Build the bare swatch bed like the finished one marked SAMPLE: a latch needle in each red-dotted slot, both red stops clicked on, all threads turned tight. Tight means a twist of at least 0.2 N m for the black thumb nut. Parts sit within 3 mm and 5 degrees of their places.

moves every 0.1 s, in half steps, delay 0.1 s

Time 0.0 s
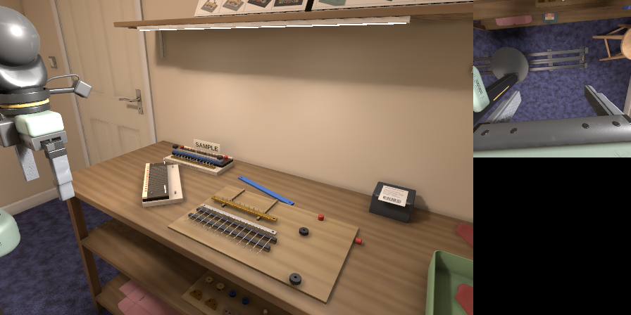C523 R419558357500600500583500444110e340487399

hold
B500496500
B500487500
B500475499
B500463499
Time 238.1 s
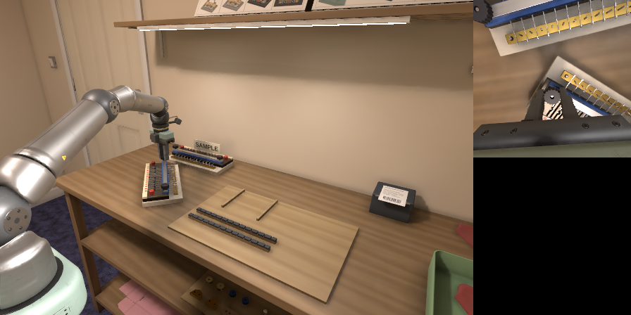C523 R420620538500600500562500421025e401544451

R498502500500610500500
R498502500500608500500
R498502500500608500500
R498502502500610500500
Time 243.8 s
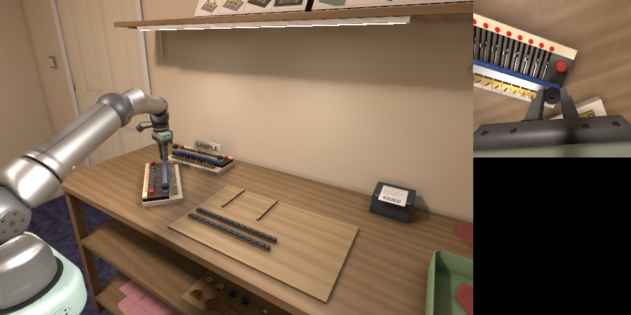C523 R420620538500600500457500590026e411546449

R498500502500618500500
R498500502500616500500
R498500500500618500500
R498500500500618500500
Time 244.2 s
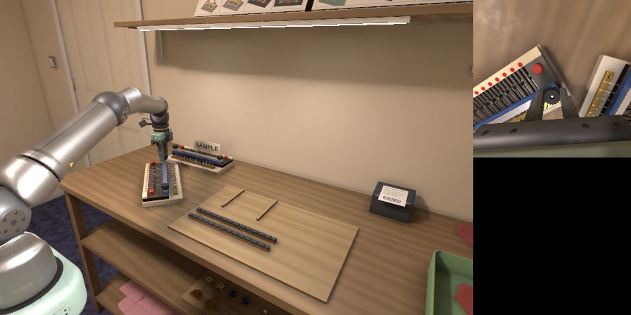C523 R420620538500600500542500591026e408545450

R498500500500616500500
R498500500500616500500
R498500500500616500500
R498500500500616500500
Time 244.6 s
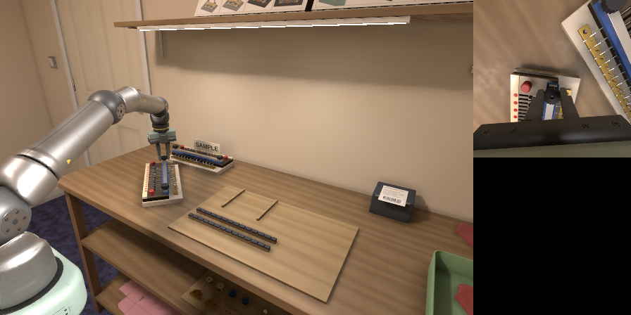C523 R420621538500600500597500525026e405544450

R498500500500616500500
R498500500500616500500
R498500500500614500500
R498500500500614500500
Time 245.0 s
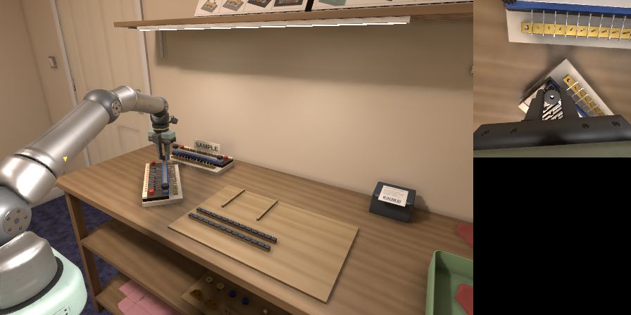C523 R420621538500600500581500441026e402544451

R498500500500616500500
R498500500500616500500
R498500500500616500500
R498500502500616500500
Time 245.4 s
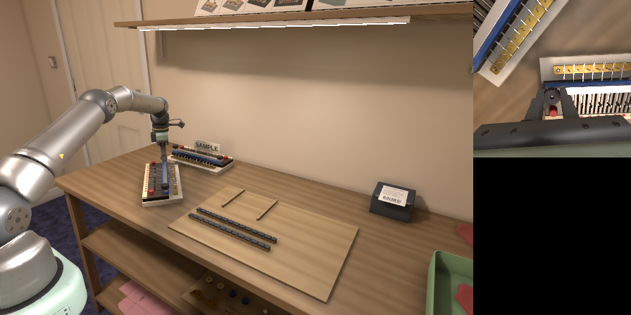C523 R420621538500600500507500400026e398544452

R498500502500616500500
R498500502500616500500
R498498502500614500500
R498498502500614500500
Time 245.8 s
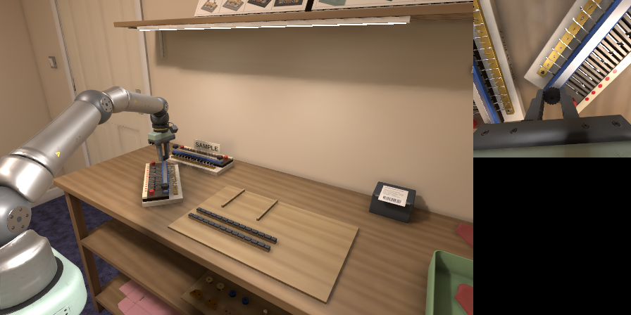C523 R420621538500600500427500431026e395545452

R498498502500616500500
R498498502500612500500
R498498502500576500500
R498498502500530500500
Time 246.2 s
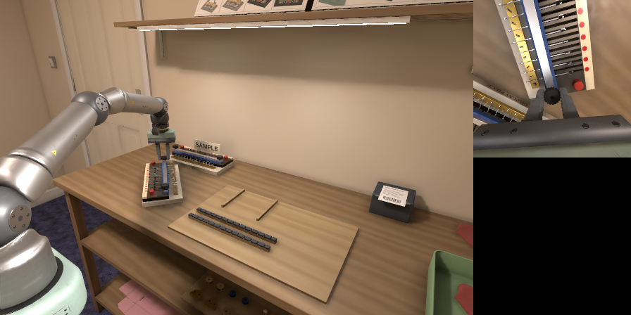C523 R420621538500600500400500507026e393546453

hold
hold
R498498502500500500510
R498498502500500500509
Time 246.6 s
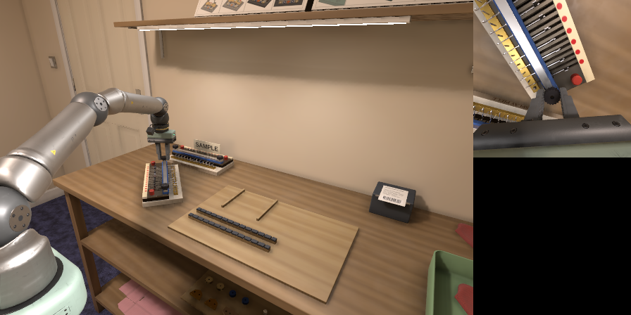C523 R420621538500600500401500514026e393546453

hold
R502500500500498500500
R502500500500480500500
R500500500500436500500
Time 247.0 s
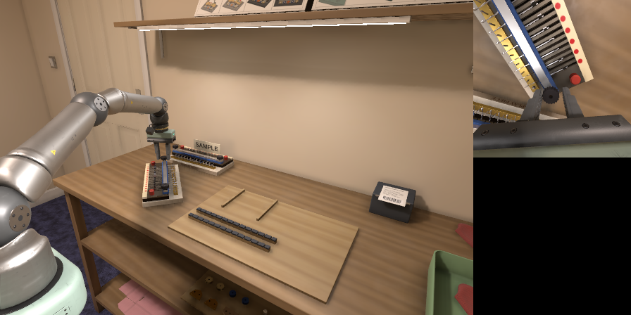C523 R419620538500600500401500511035e393546453

R500500500500400500500
R502500498500388500500
R500500498500386502500
R500500500500384502500
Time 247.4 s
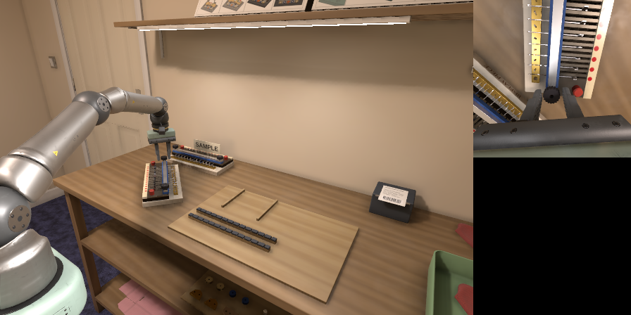C523 R419620538500600500419500442035e396545452

R500500500500384500500
R500500500500384500500
R500500500500386500500
R500500500500386500500
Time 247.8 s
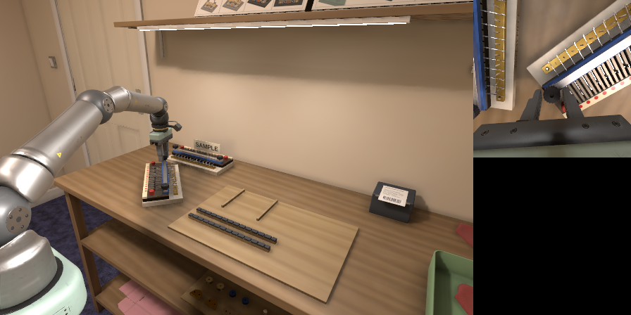C523 R420620538500600500493500400035e399544452

R500500500500384500500
R502500500500384500500
R500500500500386500500
R498500500500386500500
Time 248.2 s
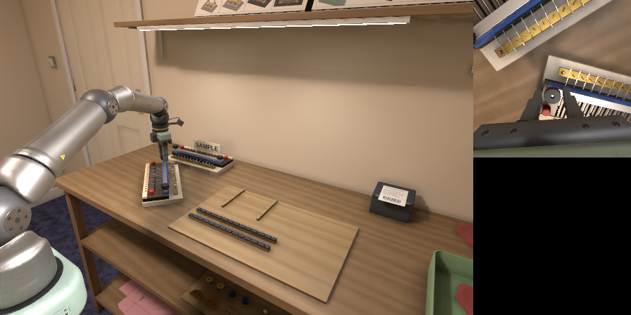C523 R420620538500600500572500431035e402543451

R500500500500384500500
R500502500498384500500
R500500500498384500500
R500500500500386500500
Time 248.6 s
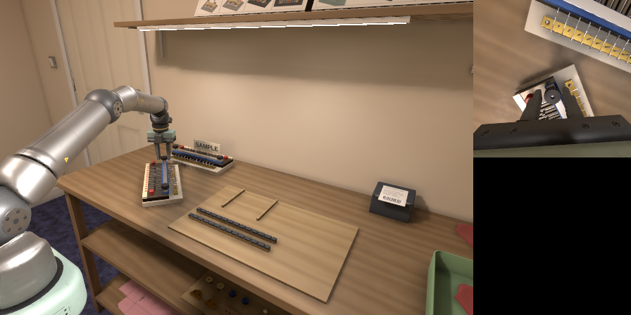C523 R419621538500600500599500512035e405544450

R502498500500386500500
R500500500500384500500
R498502500500384500500
R500500500500386500500
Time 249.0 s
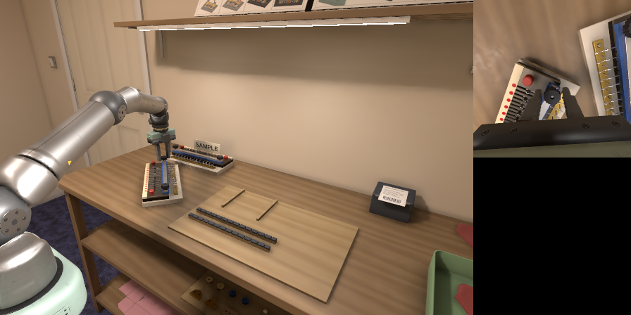C523 R420621538500600500555500584035e408544450

R500500500500386500500
R500500500500384500500
R500500500500384500500
R500500500500386500500
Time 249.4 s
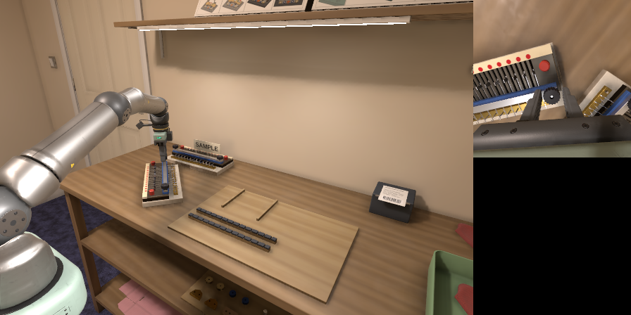C523 R419620538500600500470500595035e411545449

R500500500500404500465
R500500500500448500500
R500500500500484500500
hold
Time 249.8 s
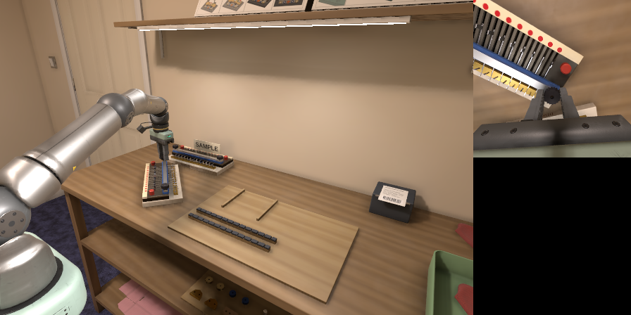C523 R420620538500600500424500565026e413546449

R500502502500520500500
R500502502500564500500
R500502502500600500500
R500502502500616500500
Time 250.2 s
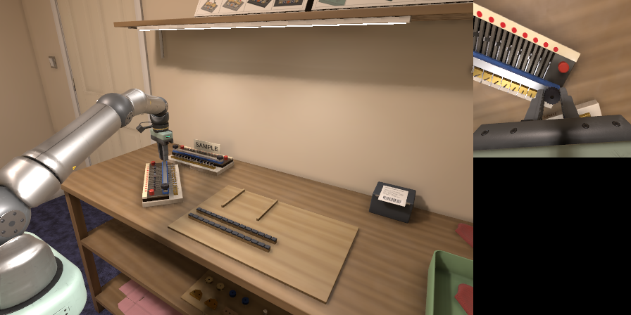C523 R420620538500600500447500585026e411546449

R500500502500618500500
R500500502500616500500
R500500500500616500500
R500500500500618500500
